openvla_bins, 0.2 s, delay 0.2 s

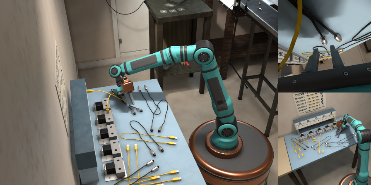R -55 71 1991, 38 91 -17, 89 -30 35, 29. Base. Camera 1283, -4 -81 -59

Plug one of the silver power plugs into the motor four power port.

133 139 126 128 128 128 67 128 128 128
